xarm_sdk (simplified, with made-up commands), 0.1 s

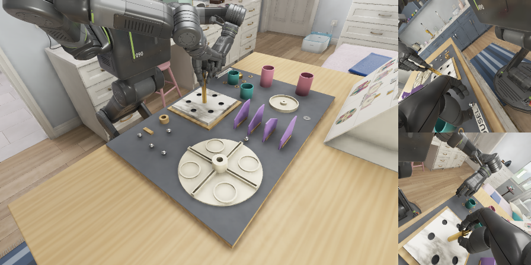R 417 -2 1002, 0 0 -100, -20 98 0, 8, tips 15 36 124, 25 59 126, 6 58 125, -11 43 56, -22 41 51. L 315 204 934, 0 0 -100, 0 100 0, 30, tips 15 -24 124, 24 -70 125, 6 -69 125, -10 -40 66, -21 -39 60. Base. Camera 841 -497 1341, -51 55 -66, 76 65 -5
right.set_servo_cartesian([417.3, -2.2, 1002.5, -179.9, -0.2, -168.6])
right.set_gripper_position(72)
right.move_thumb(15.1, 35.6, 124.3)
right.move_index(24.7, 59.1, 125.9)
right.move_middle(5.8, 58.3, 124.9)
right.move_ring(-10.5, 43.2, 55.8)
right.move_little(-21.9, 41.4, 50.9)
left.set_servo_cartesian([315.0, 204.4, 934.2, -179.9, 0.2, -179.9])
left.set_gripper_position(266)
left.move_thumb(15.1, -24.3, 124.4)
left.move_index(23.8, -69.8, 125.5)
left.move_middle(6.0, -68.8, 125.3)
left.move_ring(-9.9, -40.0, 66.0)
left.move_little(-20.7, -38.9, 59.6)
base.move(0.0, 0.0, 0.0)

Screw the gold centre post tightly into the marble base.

right.set_servo_cartesian([417.6, -1.7, 1002.6, -180.0, -0.2, -145.6])
right.set_gripper_position(84)
right.move_thumb(14.4, 35.5, 124.2)
right.move_index(24.7, 60.2, 125.9)
right.move_middle(5.8, 59.2, 124.5)
right.move_ring(-10.3, 42.7, 55.8)
right.move_little(-21.4, 41.3, 50.9)
left.set_servo_cartesian([315.2, 204.2, 934.3, -180.0, 0.2, -180.0])
left.set_gripper_position(262)
left.move_thumb(15.3, -24.7, 124.5)
left.move_index(23.8, -69.6, 125.0)
left.move_middle(6.0, -69.0, 125.4)
left.move_ring(-10.0, -40.6, 66.5)
left.move_little(-20.7, -38.6, 60.1)
base.move(-0.1, 0.0, 0.0)
